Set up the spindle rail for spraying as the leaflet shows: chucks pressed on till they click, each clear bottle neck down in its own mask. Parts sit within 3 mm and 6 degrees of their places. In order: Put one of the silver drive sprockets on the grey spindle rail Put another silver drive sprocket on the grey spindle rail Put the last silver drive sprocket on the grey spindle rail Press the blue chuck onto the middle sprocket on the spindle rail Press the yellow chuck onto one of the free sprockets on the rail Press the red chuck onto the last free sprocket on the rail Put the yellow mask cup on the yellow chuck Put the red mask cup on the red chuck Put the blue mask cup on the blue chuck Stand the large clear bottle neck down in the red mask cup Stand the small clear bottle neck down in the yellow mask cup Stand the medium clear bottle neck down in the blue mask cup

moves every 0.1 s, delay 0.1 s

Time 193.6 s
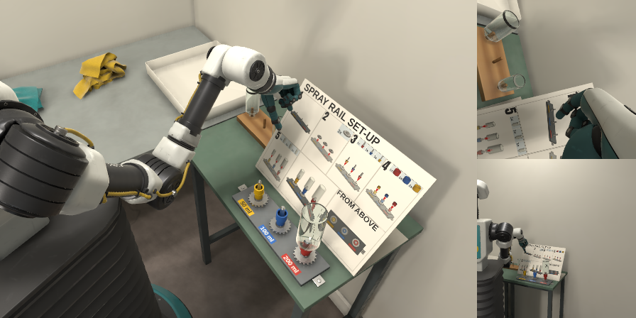C547 R529658440537591483540501592044t515506624i515587625m507543575r490540566l479540559e455655381

R495527553501486500500
R501535545501488500500
R506539536501491500500
R509538524
R508530514502498500500
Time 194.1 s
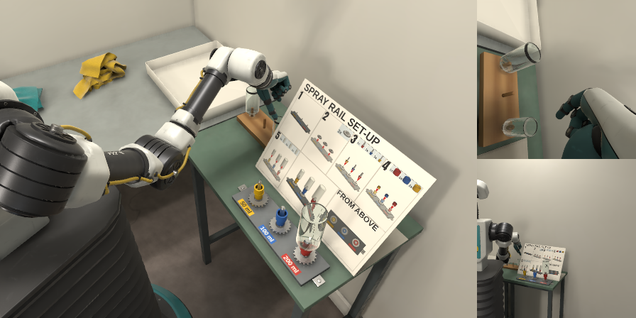C547 R528672464540591491520501598044t515506624i515587625m507543575r490540566l479540559e456648388

R505517505
hold
hold
hold
hold
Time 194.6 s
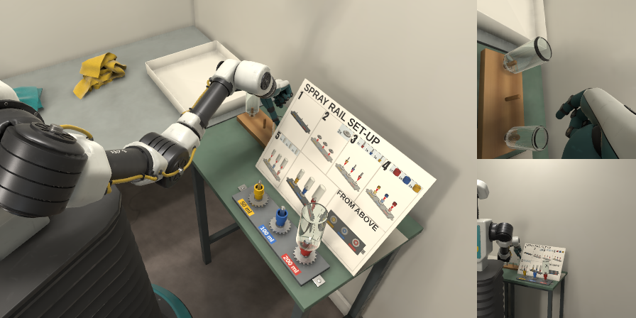C547 R531681468540591493518500598044t515506624i515587625m507543575r490540566l479540559e458647388

hold
hold
R500498499
hold
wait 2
R499505500t500504500i500495500
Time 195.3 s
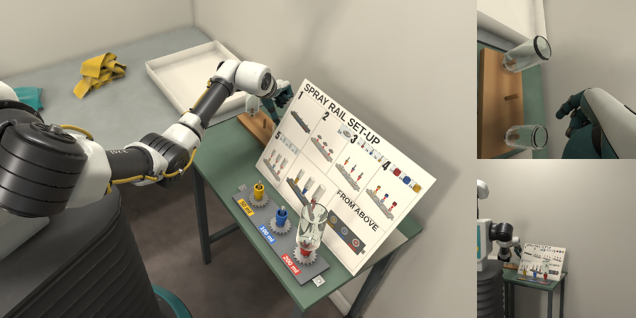C547 R531681468540591493518500598044t515506624i515587625m507543575r490540566l479540559e459647388

R498512500
R498518500t500504500i500495500
R498518500t500504500i500497500
R499515500t500499500i500499500
R499511499t500504500i500495500m500500499
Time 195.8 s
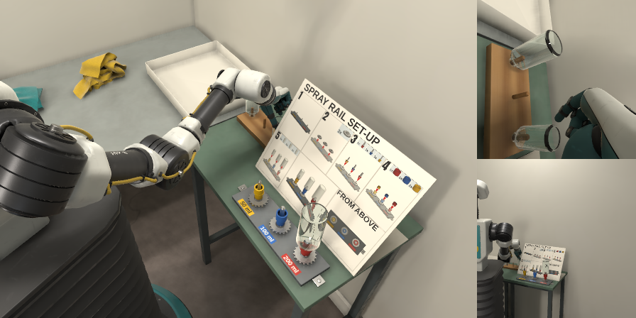C547 R531687468540591493518500598036t515511624i515581625m507543575r490540566l479540559e459648387

Rt500502500i500499500
R498501499t500505500i500495500
Rt500501500i500502500
Rm500500501
Rt500499500
Ri500501500
